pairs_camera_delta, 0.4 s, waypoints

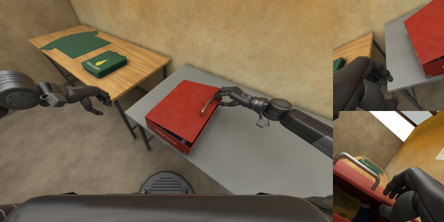R 264 -55 571, -55 11 83, -58 -76 -28, 19, tips 15 30 124, 21 64 125, 4 65 126, -13 65 121, -27 67 109. L -256 -12 458, 19 59 79, -41 78 -48, 32, tips 15 -23 124, 21 -70 126, 4 -70 125, -13 -70 122, -28 -72 110. Base. Head 0 52. Camera 601, 0 -60 -80

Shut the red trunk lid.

R: position x=+3 y=+16 z=+17 rotation rx=+0.0 ry=-0.1 rz=+0.0 grip=-3 thumb thumb_x=+1 thumb_y=+2 thumb_z=-1 index index_x=+0 index_y=+0 index_z=+0 middle middle_x=+0 middle_y=+0 middle_z=+0 ring ring_x=+0 ring_y=+0 ring_z=+0 little little_x=+0 little_y=+0 little_z=+0 | L: position x=+0 y=+0 z=+0 rotation rx=+0.0 ry=-0.4 rz=-0.5 grip=+1 thumb thumb_x=+0 thumb_y=+1 thumb_z=+0 index index_x=+0 index_y=-1 index_z=+0 middle middle_x=+0 middle_y=+0 middle_z=+0 ring ring_x=+0 ring_y=+0 ring_z=+0 little little_x=+0 little_y=+0 little_z=+0 | base forward=+0 left=-1 turn_left=+0.0 | head pan=+0.0 tilt=-0.1
